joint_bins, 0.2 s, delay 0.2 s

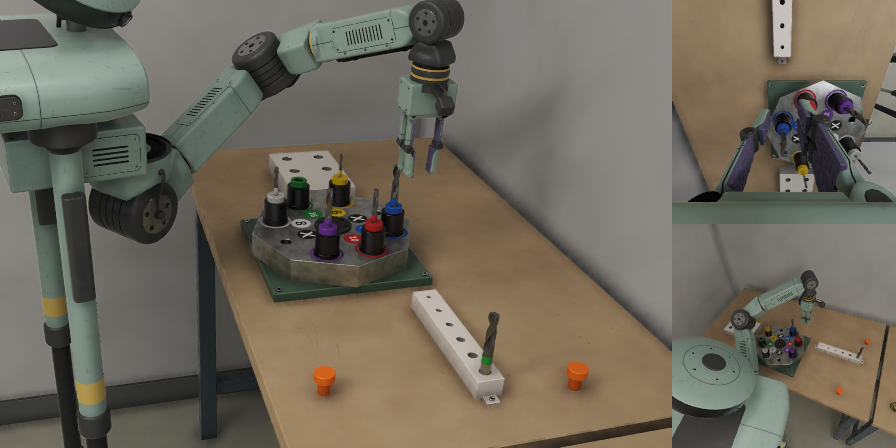R joints -29 119 71 83 61 111 36, 680 -166 242, -2 0 -100, -98 19 2, 34. Torso joints 608. Base. Camera -100 -1281 787, 44 78 -44, 88 -46 5

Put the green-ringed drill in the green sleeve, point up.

151 128 138 121 130 123 116 73 128 128 128 128
